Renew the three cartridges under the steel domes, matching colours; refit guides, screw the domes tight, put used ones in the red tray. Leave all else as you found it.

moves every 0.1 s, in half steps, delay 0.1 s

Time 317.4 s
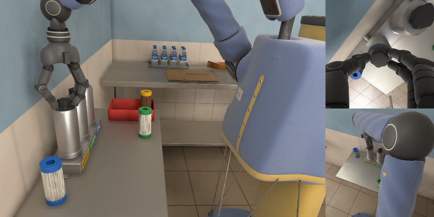C523 R426568425498600500572502570035t500470677i515527678m485527678e509445504

Rt500514494i500492496m500492496
R504500499500502500500t500523490i500484493m500484493
R504498499t500526489i500481493m500481493
R504496499500506500500t500528489i500479493m500479493
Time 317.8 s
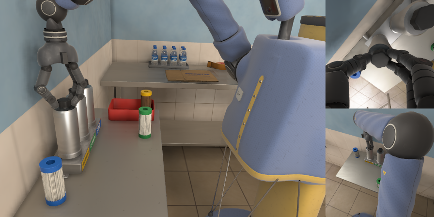C523 R426568425500600500571500570030t500472676i515525677m485525677e507446504

R504496499500540500500
R504496499500580500500
R504498499500600500500
R504498499502606499500
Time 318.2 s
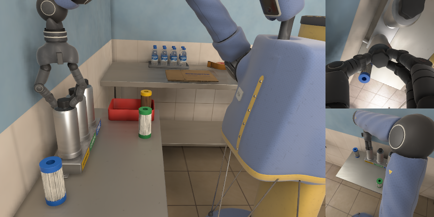C523 R426569425500600499593500538030t500472676i515524677m485525677e504449507

R504498499502606499500
R504498499502604499500
R504498499500604500500e465534515
R504498499500606500500
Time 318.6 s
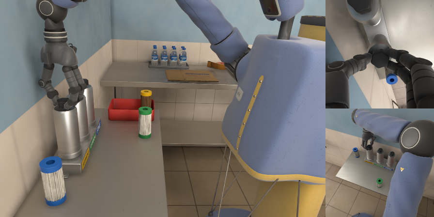C523 R426569425500600500592500461030t500472676i515524677m485525677e495456513

R504496499502604499500
R503498497502602499500
R503498497502604499500e469534508
R503498497500604500500
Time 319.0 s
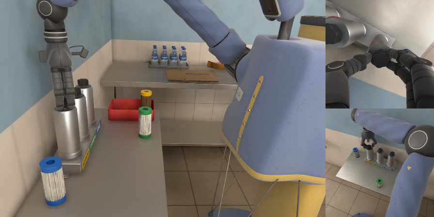C523 R426569425500600500537500407030t500472676i515524677m485525677e488463517

R503498497502602501500
R502498499502600499500e474532503
R503498497500598500500
R501498498500598500500
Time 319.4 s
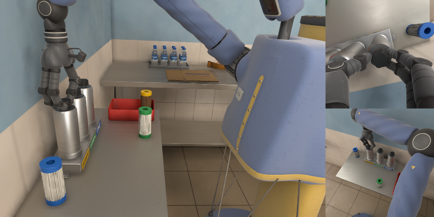C523 R426569425500600500462500407030t500472676i515524677m485525677e483469520

R502498499502598499500e479530499
R501498498502598499500
R501498498502600499500e481528499
R502498499500600500500
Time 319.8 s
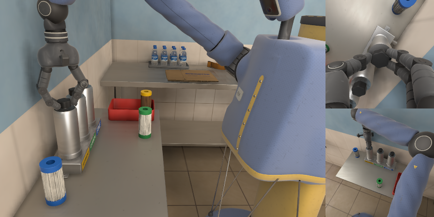C523 R426569425500600500410500457030t500472676i515524677m485525677e478475522

R502498499501576504500t500514496i500489497m500489497e490516503
R502496499500536508500t500499500i500499500m500499500e505494503
R502498499501486510500t500499500i500501500m500502500
R502498499502438506500t500498500i500503500m500503500e515478500
